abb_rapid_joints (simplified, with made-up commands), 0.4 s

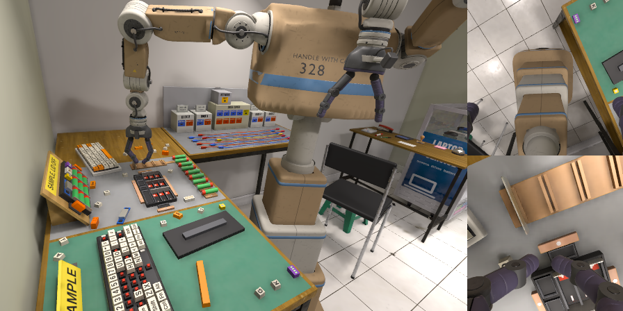R joints -10 92 -108 91 29 1 -2, -87 -611 58, -1 0 -100, -4 100 0, 12, tips 0 -14 146, 0 14 147. L joints 120 -13 -91 90 -81 29 -75, 283 -26 380, 0 0 -100, 0 -100 0, 126, tips 0 75 146, 0 -74 147. Torso joints 638. Base. Camera 827 -379 482, -91 14 -38, 10 99 11
T_ROB_R: MoveAbsJ [-10.4,92.3,-108.3,90.7,28.6,1.4,-2.0], v10, fine, tool0;
T_ROB_R: g_MoveTo 11.6;
T_ROB_R: Set_thumb [0.0,-14.2,146.3];
T_ROB_R: Set_index [0.0,14.0,146.8];
T_ROB_L: MoveAbsJ [120.2,-13.3,-91.1,89.8,-81.3,29.2,-75.0], v10, fine, tool0;
T_ROB_L: g_MoveTo 126.1;
T_ROB_L: Set_thumb [0.0,74.6,146.0];
T_ROB_L: Set_index [0.0,-74.0,146.6];
Set_torso [638.0];
Set_base [0.0,0.0,0.0];

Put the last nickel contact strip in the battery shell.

T_ROB_R: MoveAbsJ [-18.8,82.5,-114.7,71.4,43.5,6.0,-13.9], v200, fine, tool0;
T_ROB_R: Set_thumb [0.0,-15.0,146.3];
T_ROB_R: Set_index [0.0,14.4,146.8];
T_ROB_L: MoveAbsJ [120.2,-13.2,-91.2,89.7,-81.3,29.2,-75.1], v10, fine, tool0;
Set_base [0.0,-0.1,0.0];
